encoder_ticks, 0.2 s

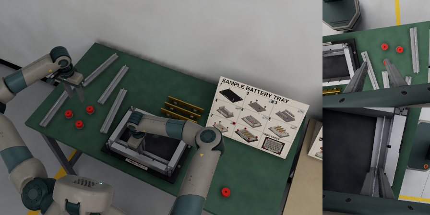R joints 93 1 -104 95 -88 76 4, 512 119 59, 0 0 -100, -100 0 0, 13. L joints 114 68 -97 104 -77 102 37, 533 456 275, -1 -1 -100, -1 100 -1, 52. Torso joints 669. Base. Camera -84 -341 1455, 51 28 -81, 45 -89 -3
3109,2054,867,3132,1044,2911,2096,13,3343,2819,944,3226,1169,3213,2472,52,669,0,0,2048

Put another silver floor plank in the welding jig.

3157,2103,898,3183,1086,2940,2091,12,3303,2843,917,3143,1113,3170,2365,52,668,0,0,2048
